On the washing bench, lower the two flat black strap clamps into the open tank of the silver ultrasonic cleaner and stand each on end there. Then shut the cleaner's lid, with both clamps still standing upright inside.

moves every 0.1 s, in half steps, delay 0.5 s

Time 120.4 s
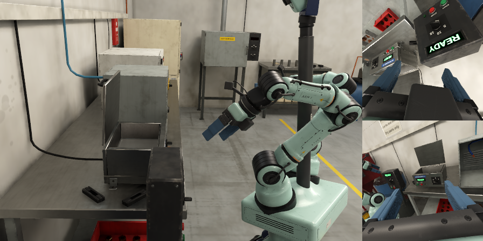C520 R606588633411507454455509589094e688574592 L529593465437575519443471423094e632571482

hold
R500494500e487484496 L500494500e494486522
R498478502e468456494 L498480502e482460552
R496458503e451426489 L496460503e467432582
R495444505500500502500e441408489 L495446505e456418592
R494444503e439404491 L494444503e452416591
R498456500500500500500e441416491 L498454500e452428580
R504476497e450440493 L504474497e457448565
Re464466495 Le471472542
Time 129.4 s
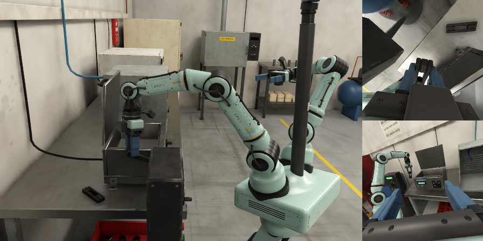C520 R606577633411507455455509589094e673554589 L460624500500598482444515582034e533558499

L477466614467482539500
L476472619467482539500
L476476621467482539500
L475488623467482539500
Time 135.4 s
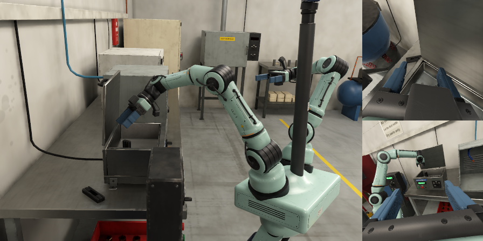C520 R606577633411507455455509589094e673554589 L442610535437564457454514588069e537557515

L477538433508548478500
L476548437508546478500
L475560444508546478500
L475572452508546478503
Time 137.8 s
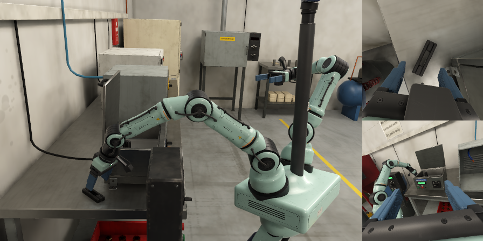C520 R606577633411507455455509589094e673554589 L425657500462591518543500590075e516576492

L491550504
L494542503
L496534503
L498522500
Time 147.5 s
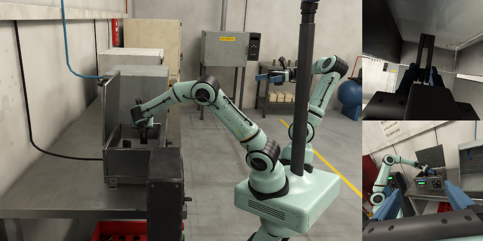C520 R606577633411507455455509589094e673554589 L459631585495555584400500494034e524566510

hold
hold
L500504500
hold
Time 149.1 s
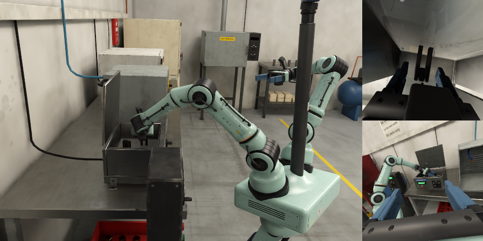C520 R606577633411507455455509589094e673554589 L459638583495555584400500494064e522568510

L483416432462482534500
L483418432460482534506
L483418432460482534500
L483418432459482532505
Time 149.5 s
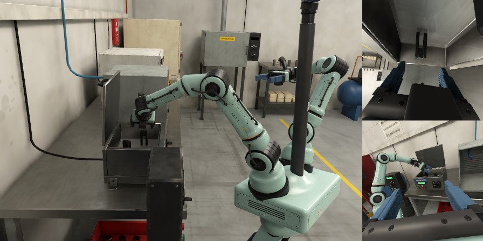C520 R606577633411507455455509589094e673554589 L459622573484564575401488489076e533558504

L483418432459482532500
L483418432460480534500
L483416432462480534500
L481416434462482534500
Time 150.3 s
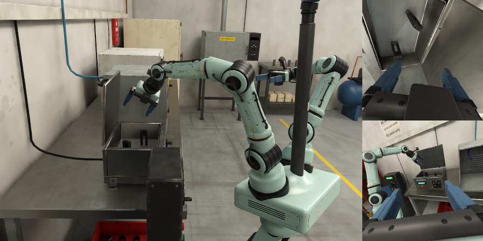C520 R606577633411507455455509589094e673554589 L455599554451577541413453485092e549550493

L463438454474488521500
L456446462477490519500
L449458469481492516500
L447468478486494513500
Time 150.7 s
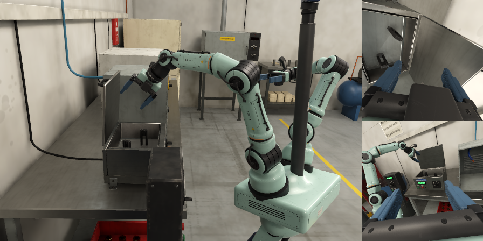C520 R606577633411507455455509589094e673554589 L452585543434573518425435489092e552549490

L459482487491496508500
L477490494
hold
L498498498
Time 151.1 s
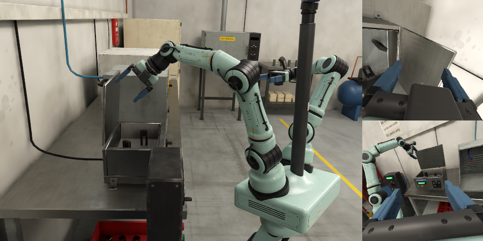C520 R606577633411507455455509589094e673554589 L447576536426567505433426494092e551549492

hold
hold
L486512501
L471522499
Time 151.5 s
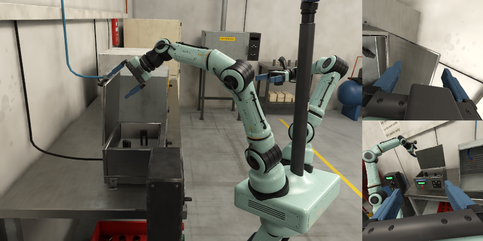C520 R606577633411507455455509589094e673554589 L440571533421562497438421497092e548550496

L459532500
L455536498
L457534500
L463532499
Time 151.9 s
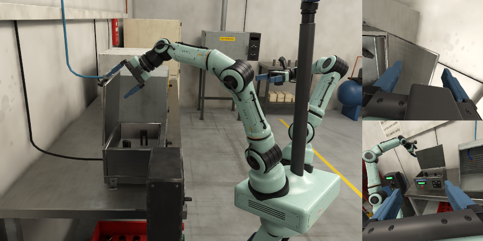C520 R606577633411507455455509589094e673554589 L440570533421562497439421497092e548550496

L486528501
L510524500498500500489
L543516502
L572510503500500500460
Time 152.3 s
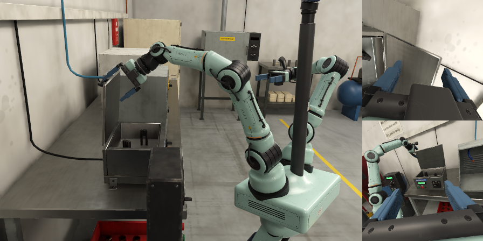C520 R606577633411507455455509589094e673554589 L436574533421562497438421498092e545551499

L594522504500500498462
L609550504499500494486
L607566504
L607578504
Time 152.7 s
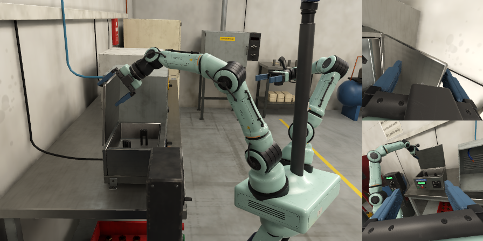C520 R606577633411507455455509589094e673554589 L431579533421561497439421498085e543552500

L603588505500500492500
L594596504500500490500
L582602503501500484500
L570608503500500480500
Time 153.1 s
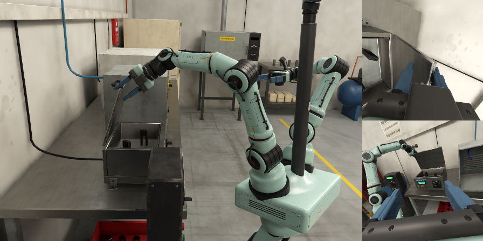C520 R607578633411507455455509589094e673554589 L444578533420560497440420498042e551550491

L557610501499500476500
L545610502499500476500
L535606501499500476500
L537588503502500479500e505494515
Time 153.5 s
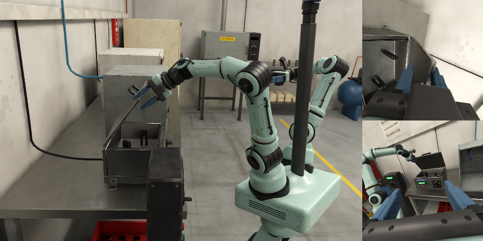C520 R607577633411507455455509589094e673554589 L462588534420560497440420498041e559549481

L531580502501500484500e513488528
L529572501501500485500e519484537
L522558500500500490500e525482544
L518546501e527482548
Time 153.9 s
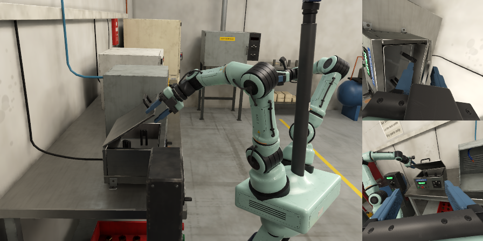C520 R606577633411507455455509589094e673554589 L473603534426567497433426497042e561550478

L513538502501500496500e528482552
L510534500e531484555
L508534498e532484563
L510532500e535486565
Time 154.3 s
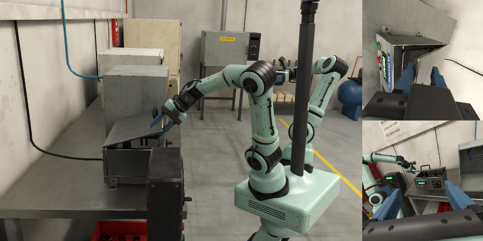C520 R606577633411507455455509589094e673554589 L478616535433574497426433497041e562548482

L516530499e534488563
L518526501e535492556
L520526500e533494555
L514530499e528498560
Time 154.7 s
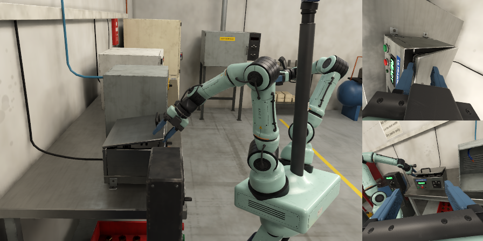C520 R606577633411507455455509589094e673554589 L480623535435576498424435497041e566546489

L510534500e521500567
L504532499e513502557
L502522500e505502538
Le501500518
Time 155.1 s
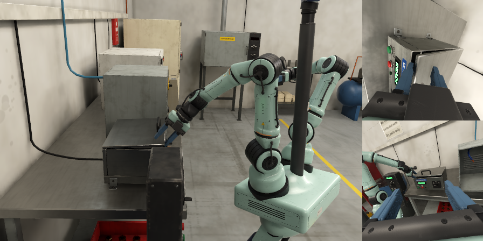C520 R606577633411507455455509589094e673554589 L482627535435576498424435497041e572544498

L502506500500500498500
hold
hold
L514476499e521500482
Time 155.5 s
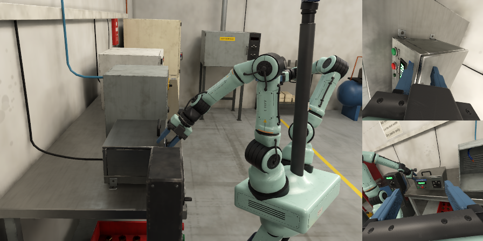C520 R606577633411507455455509589094e673554589 L484631535435576497424435497040e576543508

L526446499500500498514e549500468
L538416497e576500459
L544402498500500498533e582502452
L546402495
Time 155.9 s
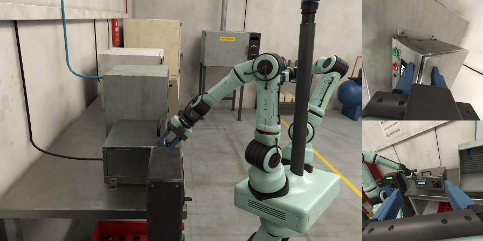C520 R606577633411507455455509589094e673554589 L484632535435576497424435497041e576543510

L542408496500502498516
L538418495
L533428494
L524450495
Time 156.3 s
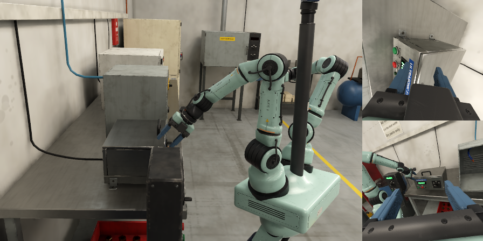C520 R606577633411507455455509589094e673554589 L487627535435576497424435497055e582543507

hold
hold
hold
hold
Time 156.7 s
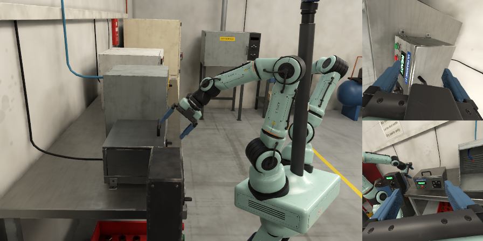C520 R606577633411507455455509589094e673554589 L494612534436577497423436498094e593544500

hold
hold
hold
L500500500
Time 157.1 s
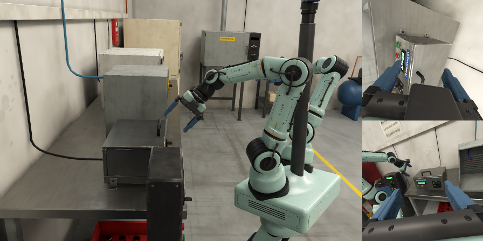C520 R606577633411507455455509589094e673554589 L497606534436577497423436498094e597545497

hold
hold
hold
hold
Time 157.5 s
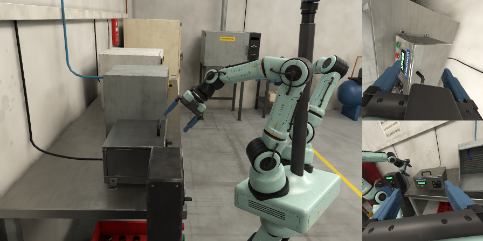C520 R606577633411507455455509589094e673554589 L497606534436577497423436498094e597545497

hold
hold
hold
hold
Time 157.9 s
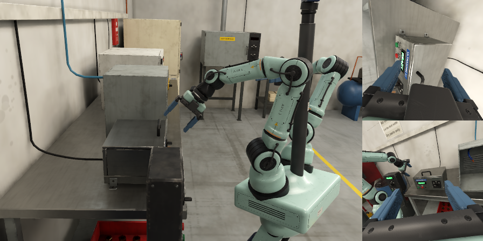C520 R606577633411507455455509589094e673554589 L497606534436577497423436498094e597545497

done
